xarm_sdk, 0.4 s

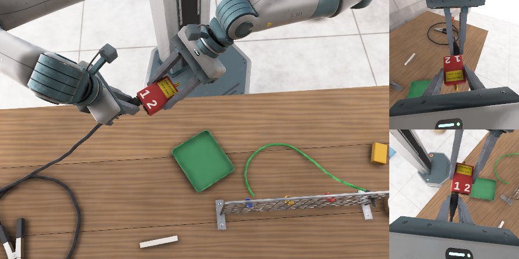R 355 -489 213, -5 40 -92, 100 -4 -7, 23. L 374 -411 211, -16 -71 -68, -98 4 18, 60. Camera 742 -583 922, -31 23 -92, 61 79 -1
right.set_servo_cartesian([354.7, -489.1, 213.1, -175.6, -23.1, 86.0])
right.set_gripper_position(151)
left.set_servo_cartesian([374.3, -411.0, 210.6, 165.3, -45.1, -82.1])
left.set_gripper_position(397)

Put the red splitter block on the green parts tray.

right.set_servo_cartesian([353.0, -489.8, 214.9, -196.9, -22.1, 94.6])
right.set_gripper_position(88)
left.set_servo_cartesian([372.6, -409.5, 205.9, 140.2, -38.8, -64.8])
left.set_gripper_position(331)
